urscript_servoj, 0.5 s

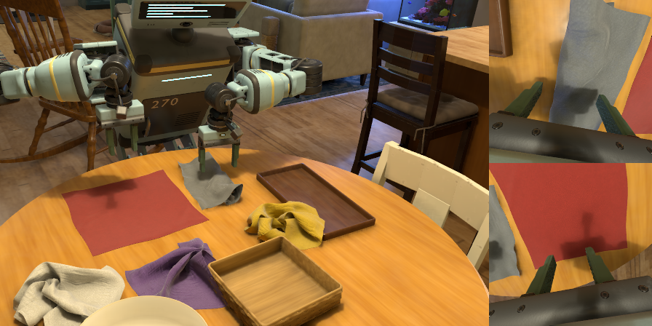R joints 138 66 -86 129 104 -99 65, 398 -284 144, 1 0 -100, 0 -100 0, 50. L joints 128 12 -93 103 93 -87 84, 438 -18 52, 0 0 -100, -13 -99 0, 88. Torso joints 290. Base. Camera 1532 -611 717, -75 47 -47, 51 86 5
servoj([2.4165, 1.1566, -1.5073, 2.2564, 1.8236, -1.7210, 1.1271]) # right
rq_move(140) # right
servoj([2.2362, 0.2029, -1.6236, 1.7996, 1.6211, -1.5145, 1.4666]) # left
rq_move(50) # left
set_torso([0.290])
set_base([0.000, 0.000, 0.0000])

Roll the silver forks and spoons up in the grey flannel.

servoj([2.1796, 0.1941, -1.6635, 1.7897, 1.5556, -1.4759, 1.4692]) # left
set_base([0.000, 0.000, 0.0001])
